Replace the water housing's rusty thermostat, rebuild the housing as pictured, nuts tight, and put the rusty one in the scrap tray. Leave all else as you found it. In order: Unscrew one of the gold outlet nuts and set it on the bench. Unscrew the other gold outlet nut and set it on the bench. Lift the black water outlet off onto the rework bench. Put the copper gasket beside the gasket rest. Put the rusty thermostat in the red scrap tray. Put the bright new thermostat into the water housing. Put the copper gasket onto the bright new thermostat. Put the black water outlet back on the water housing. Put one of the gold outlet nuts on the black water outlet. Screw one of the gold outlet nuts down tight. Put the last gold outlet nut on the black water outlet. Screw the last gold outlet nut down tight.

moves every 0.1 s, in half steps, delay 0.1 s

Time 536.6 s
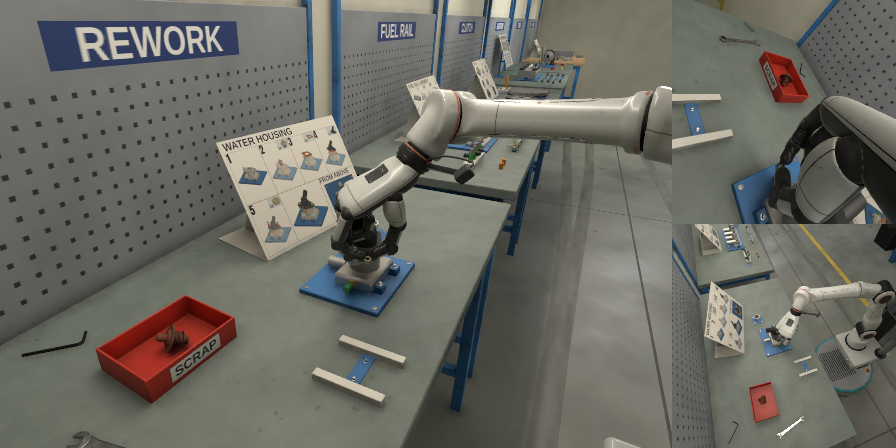C526 R514600425498600509402500481000t524552655i526579657m509563591r486560581l469559574e620536357

R500476563
R501494559500498500500
R499506549
R501506537
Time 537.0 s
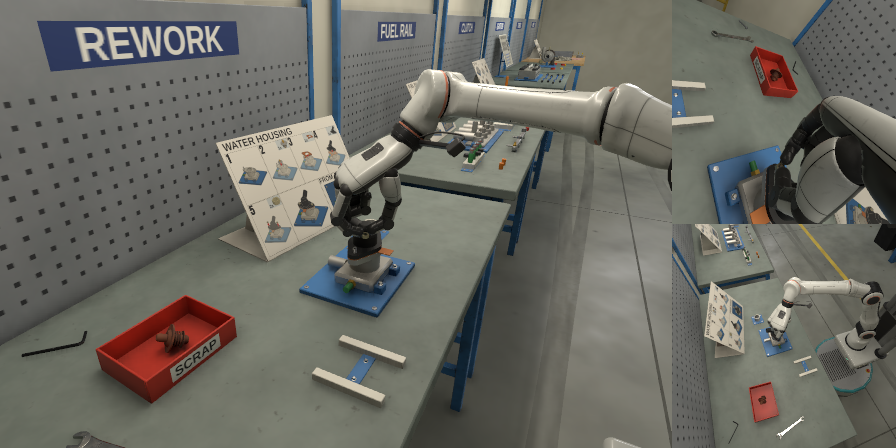C526 R513596440498600508403500478000t524552655i526579657m509563591r486560581l469559574e612540369

R502504521
hold
hold
hold
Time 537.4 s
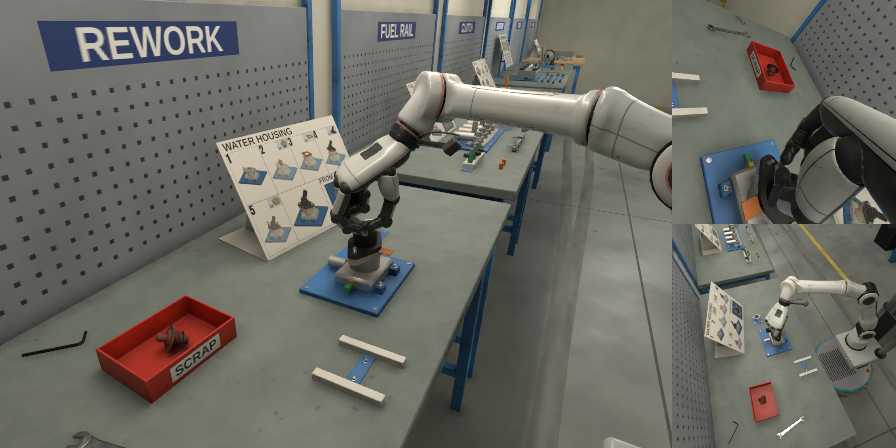C526 R513597442498600508403500478000t524552655i526579657m509563591r486560581l469559574e611541370

hold
R491506496
R481514492
R480520490
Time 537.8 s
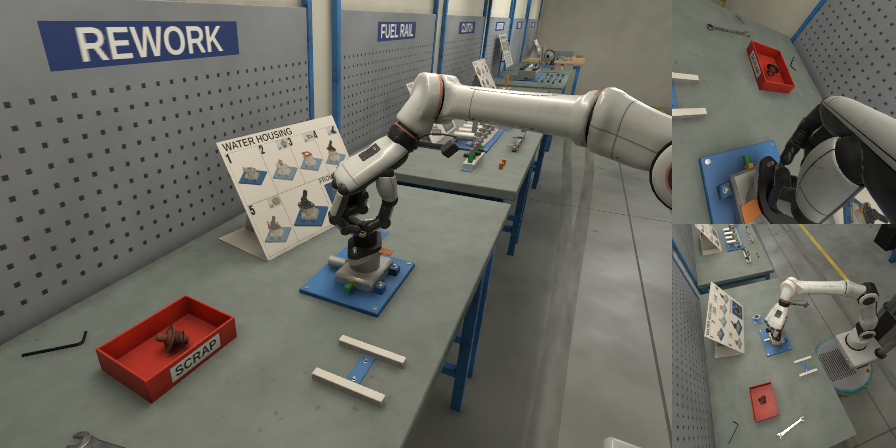C526 R512598442498600509403500478000t524552655i526579657m509563591r486560581l469559574e611541370

R483520491
R493518495
R500514498
R502510500
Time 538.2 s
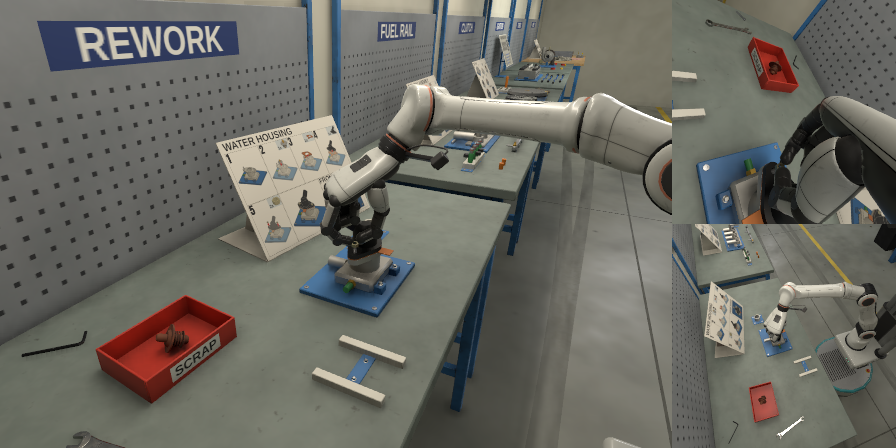C526 R509602441499600509403501478000t524552655i526579657m509563591r486560581l469559574e609542371

R502508500
R502506498500500502500
hold
hold
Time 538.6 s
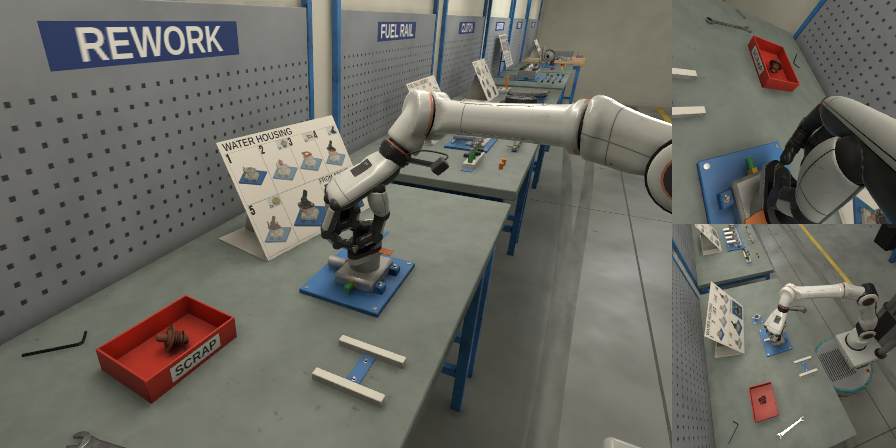C526 R509604441498600509402500478000t525552655i526579657m509563591r486560581l469559574e609541371

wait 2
R502502498
R502504498502502500500
R502504498506520501500
R502504498510538502500
R501504496512544500500
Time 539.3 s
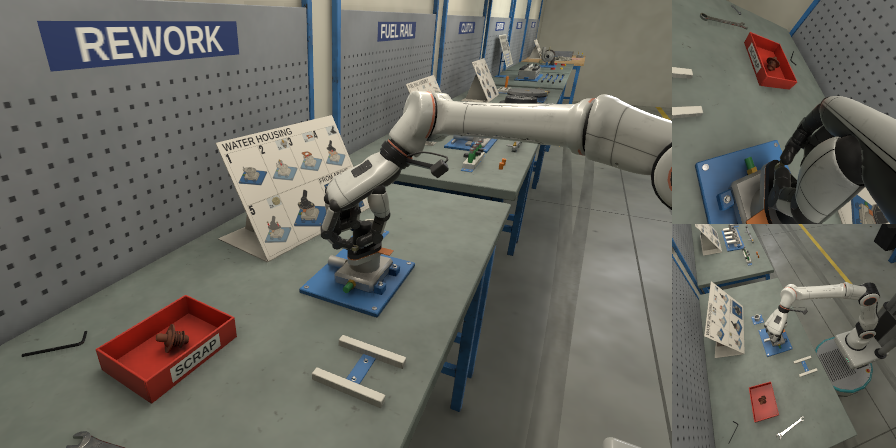C526 R509604441499599511401500488000t525552655i526579656m509563591r486560581l469559574e613539366

R501504496513548498500
R501504496513548498500
R501504496513544498500t500503499i500497498
R499504496511526498500t500501500i500499500
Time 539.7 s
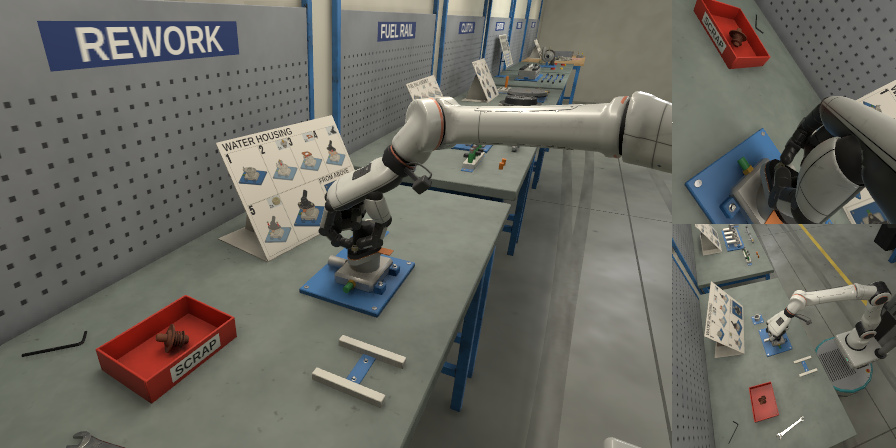C526 R509604441504598518402500520000t524551654i526579656m509563591r486560581l469559574e616537359

Rt500499500i500501500
Rt501499500
R500502498500500500500t501498500i500503500
Rt501497500
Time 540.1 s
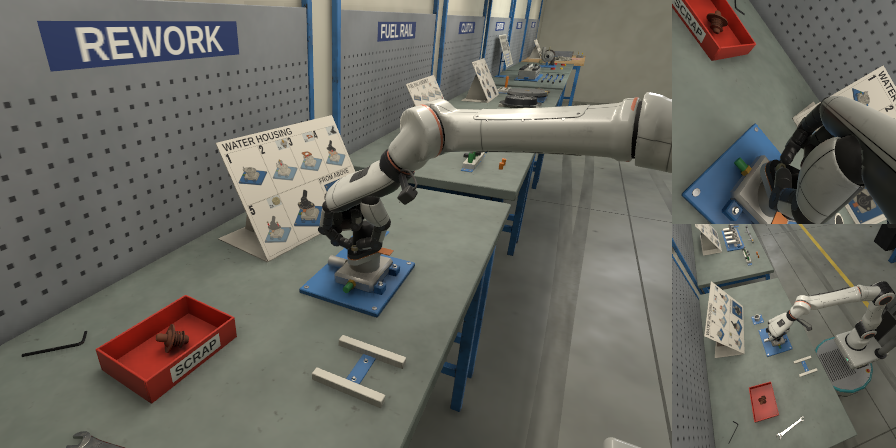C526 R509604441507597522405500531000t524550654i526580656m509563591r486560581l469559574e617536356

Ri500502500
hold
R502498500502500500500
R502498500509500498500t500501500i499502500m500499506r500498505l501498503
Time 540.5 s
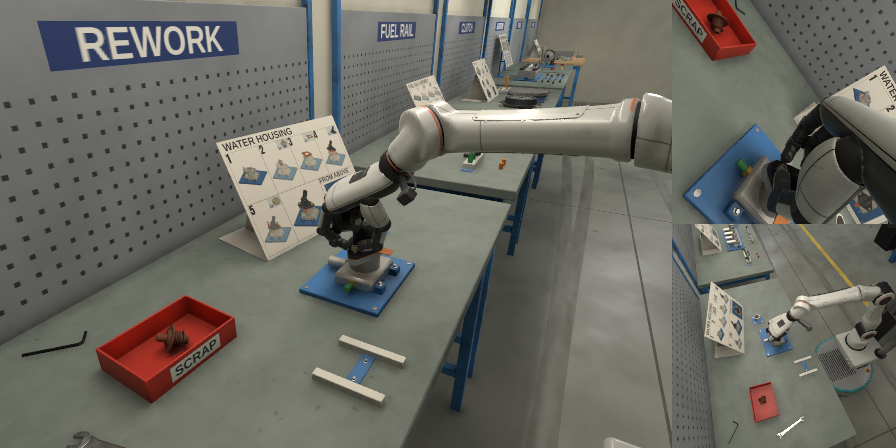C526 R509605441507597522405500531004t524548654i526582656m509563591r486560581l469559574e617536356

R502498498515500495500m500499508r500498506l501497504
R503498496517500495500r500498506
R503498496515500495500l500499502
R502498498511500496500l500500502
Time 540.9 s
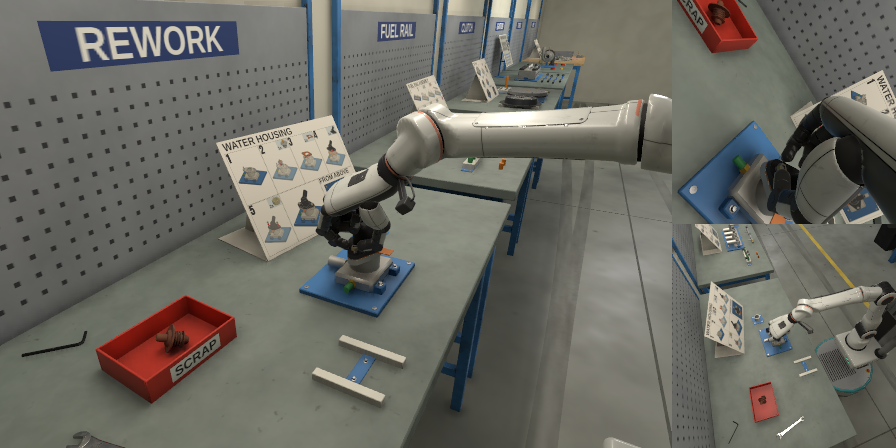C526 R509605441510595530405500531003t524548654i525585657m509562598r486558587l470556578e618536354

R500498498m500500503r500500503l500500502
Rl501500502
Rm499500503r500500503l501500502
R504498503m499500503r500500503l501500502
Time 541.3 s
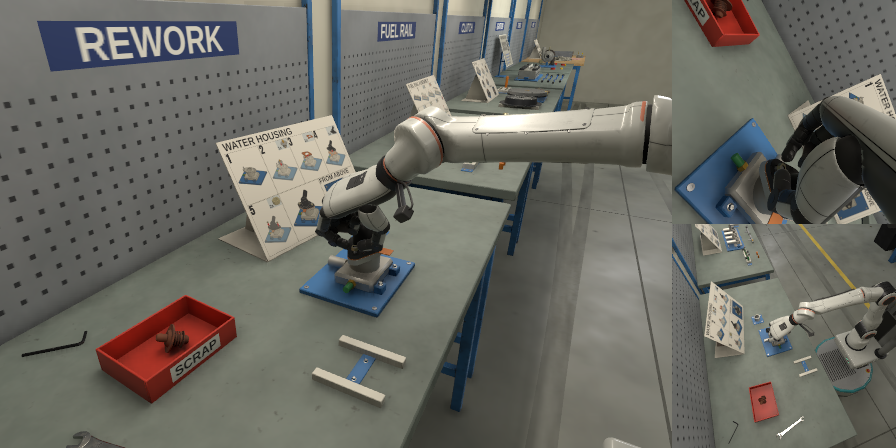C526 R509604441511593534405500531003t524549654i525585657m509561601r486558590l470555580e619535354

R507498516m500500503l500500503
R511498529r500500502
R502498523m500501502l500500502
R490498508
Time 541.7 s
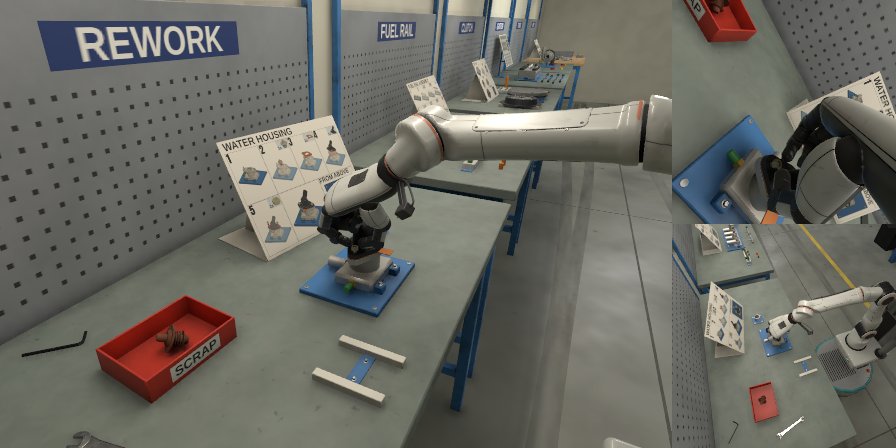C526 R510604444511593534405500531003t524549654i525585657m509561604r486558593l470555583e618536355

R487502491
R490502478t499500501r499500501
R492500470
R494502466t503501500
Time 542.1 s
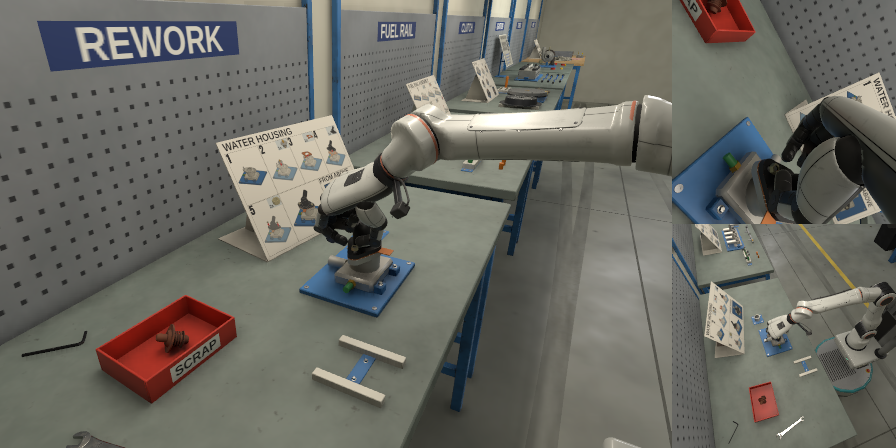C526 R508604443511593535405500531005t520547655i525585657m509562605r486557594l470555584e617536355

R510502469t506504499
R526500483
R528498503
R518498522t499500500
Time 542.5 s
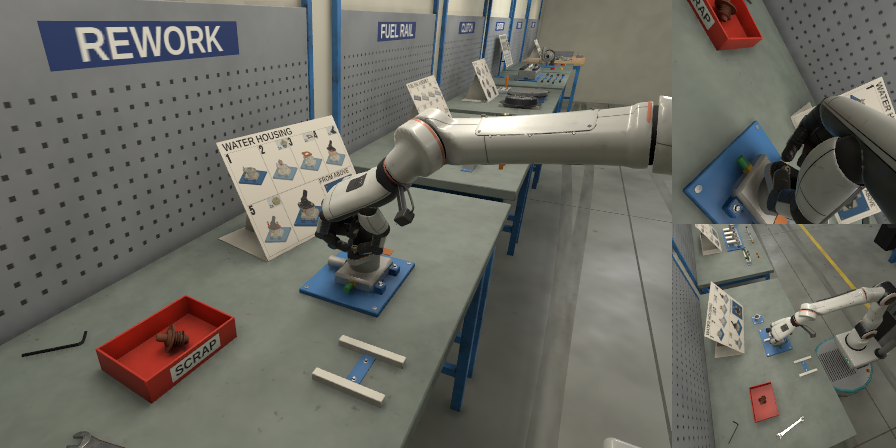C526 R510604438511593535405500531003t525549655i525585657m509562605r485557594l470555584e620535352

R516500534
R512500531i501496499
R494502523i501496499
R473500513
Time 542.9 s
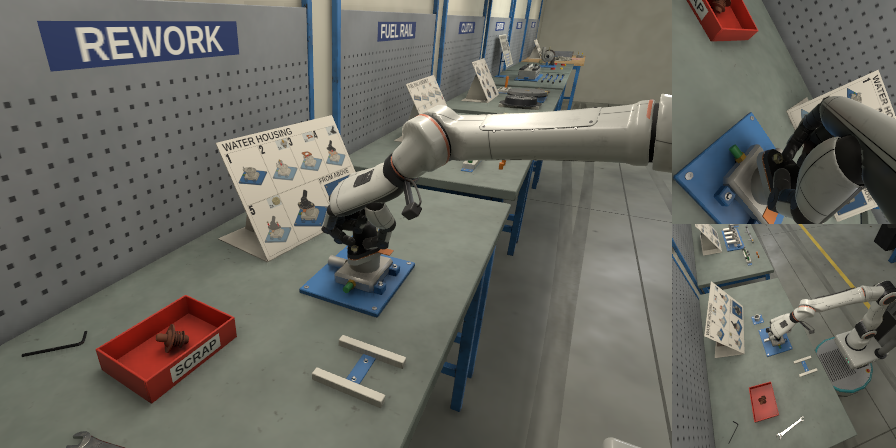C526 R512604444511593534405500531003t524549655i525585657m509562605r485557594l470555584e619535354

R474500495i499500500
R485502481i499501500r501500501
R492500470
R494500466
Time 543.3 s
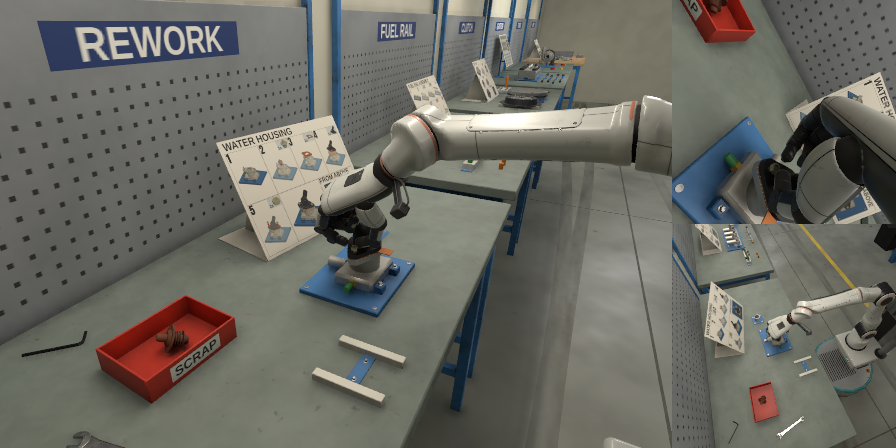C526 R508604443511593535405500531005t521547656i525584656m509562605r486557594l470555584e617536355

R510500471t505503498
R526500483t504504498
R527498505t501501499r499500500
R518498522
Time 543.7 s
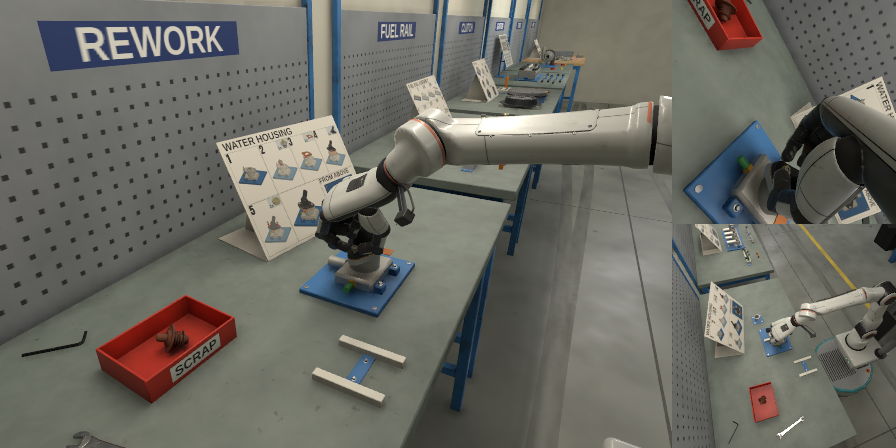C526 R510604438511593535405500531003t525549654i525585656m509562605r486557594l470555584e621535352

R516500534
R512500533t499500501i501496499
R493502525i500496499
R475500514
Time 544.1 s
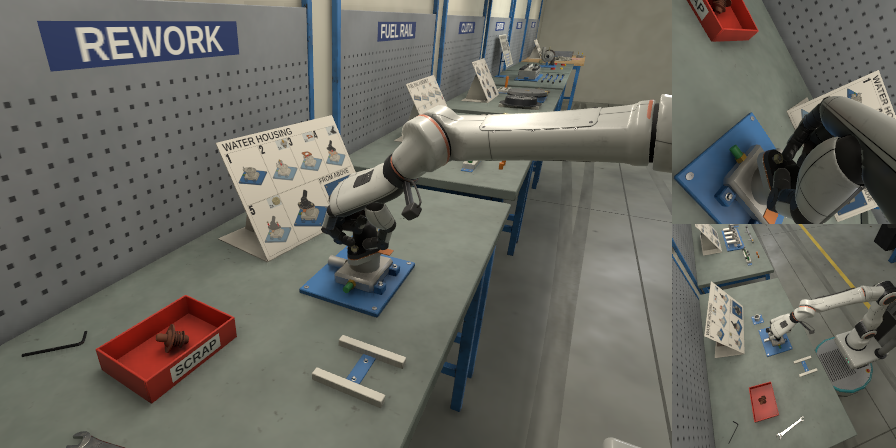C526 R512604443511593534405500531003t525549654i525586657m509562605r486557594l470555584e620535353

R474500495i500499500
R483502481i500501500
R490500469
R494500466
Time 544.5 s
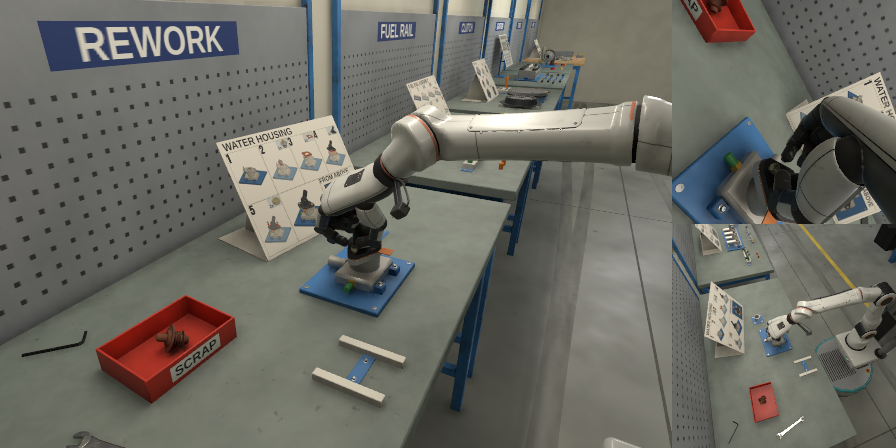C526 R508604443511593535405500531005t521547656i525585656m509562605r486557594l470555584e617536355

R510502471t505503498
R526500483t504504498
R528496503t501501499
R518498522
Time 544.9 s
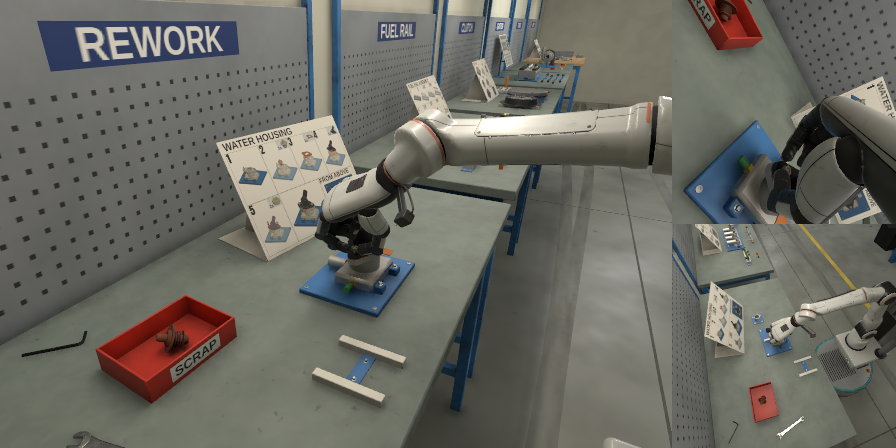C526 R510605438511593535405500531003t525549654i525585656m509562605r486557594l470555584e621535352

R516498536i500497499
R514498531i500496499
R511500518i500496499
Ri500497500
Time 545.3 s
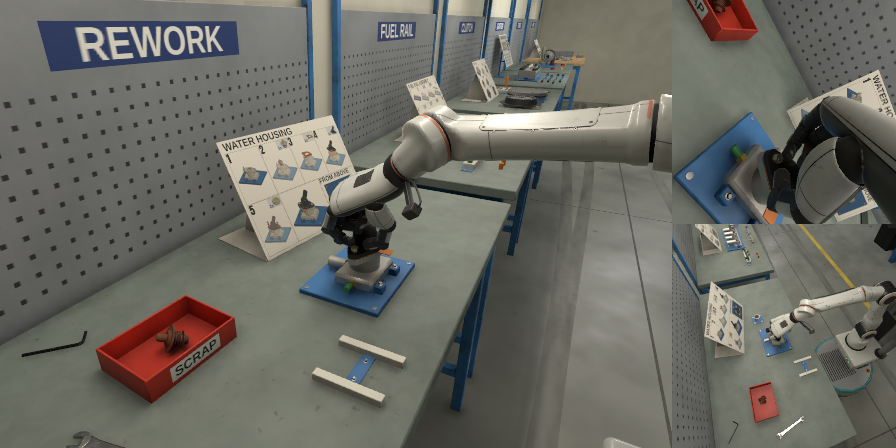C526 R513604443511593534405500531003t525549654i525586657m509562605r486557594l470555584e620535353

Ri500499500
hold
Ri500501500
R489500502r501501499
R474500507
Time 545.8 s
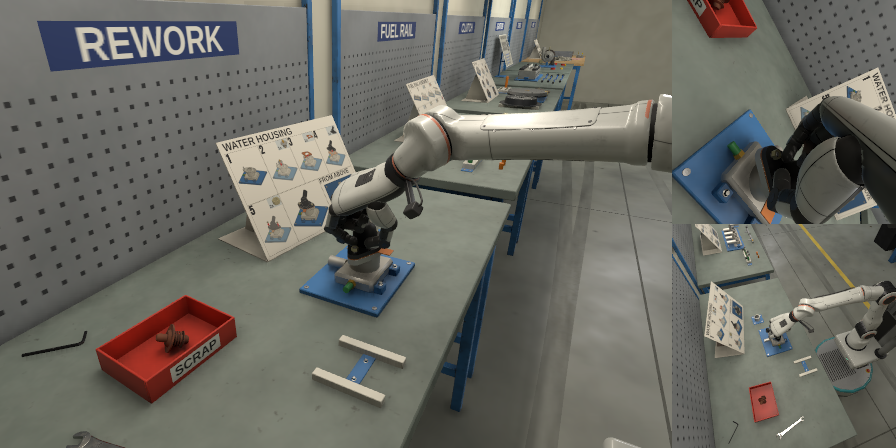C526 R513604444511593534405500531003t525549654i525584657m509562605r486557594l470555584e620535353

R471500501
R483502484r500500501
R491502474
R490500466t502501500r499500501
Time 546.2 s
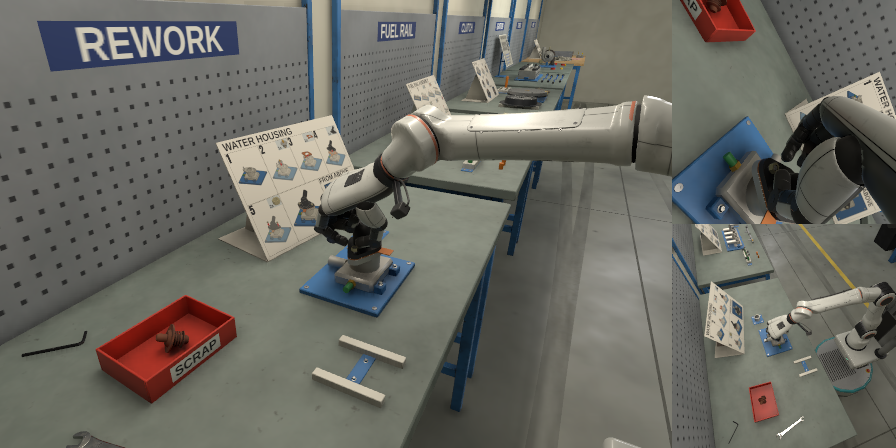C526 R508604443511593535405500531005t522547655i525585657m509562605r487557593l470555584e617536355

R502500468
R523500478t504505499
R529498497t501503499
R521498516t500501500
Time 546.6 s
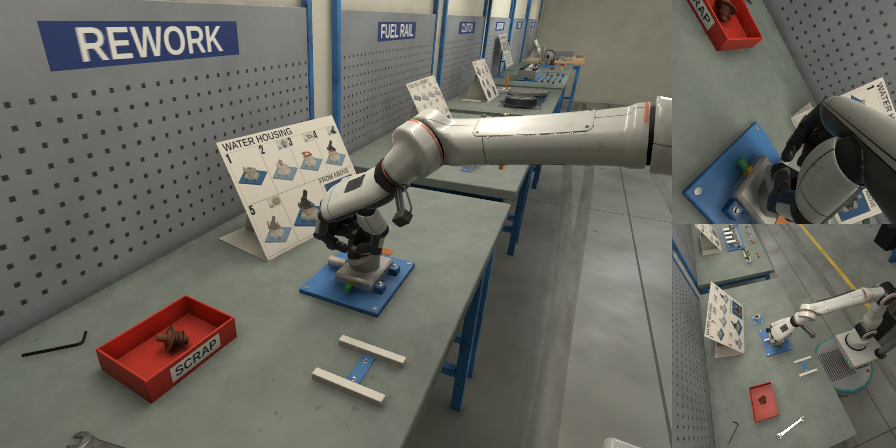C526 R509605438511593535405500531004t525549655i525585657m509562605r486557594l470555584e620535352

R516500532t499499500
R518500536i500497499
R503500529i500496499
R480500519
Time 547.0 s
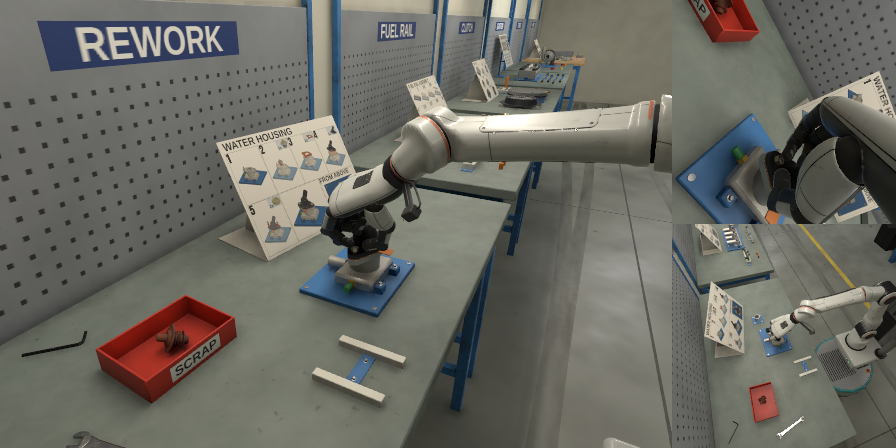C526 R512604443511593534405500531004t525549655i525587657m509562605r486557594l470555584e620535353

R473500503i500499500
R481504484
R489502473
R490500468
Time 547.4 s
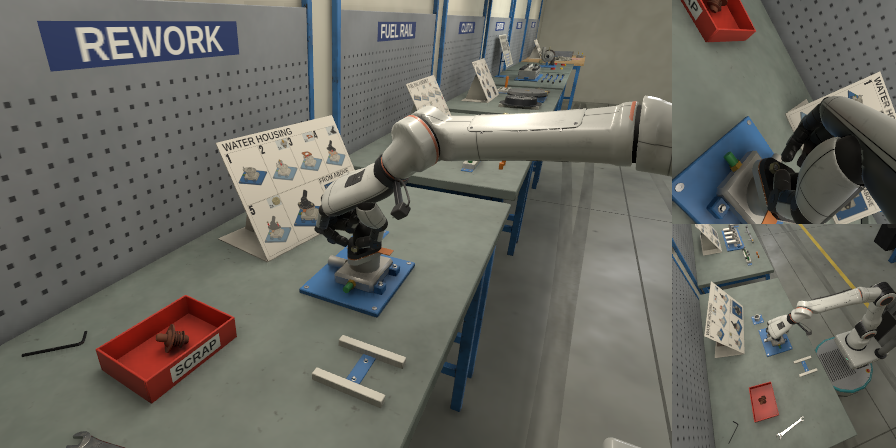C526 R508605444511593535405500531004t523548655i525584657m509562605r486557594l470555584e617536355

R502500470t504504499
R523500478
R529498495
R521496516
